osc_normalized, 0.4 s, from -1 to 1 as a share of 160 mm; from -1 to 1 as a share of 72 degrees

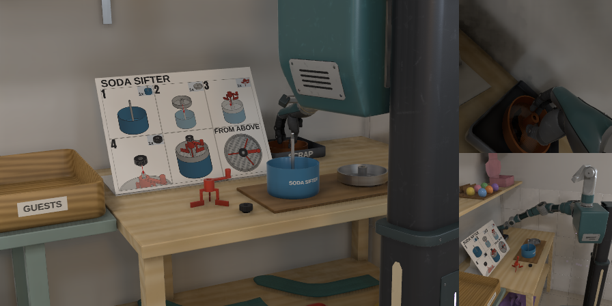R 728 -462 39, 21 -6 -97, 97 -12 22, 26, tips 15 26 125, 24 67 126, 6 68 126, -10 40 61, -22 40 56. Base. Camera -696 827 466, 77 -59 -23, -61 -79 -3

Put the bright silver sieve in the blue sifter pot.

[-0.175, 0.039, 0.307, 0.024, 0.015, -0.045, 0.27, 0.000, 0.000, 0.000, 0.000, 0.000, 0.000, 0.000, 0.000, 0.000, 0.001, -0.002, 0.015, -0.001, 0.001, 0.013, 0.000, 0.000, 0.000]
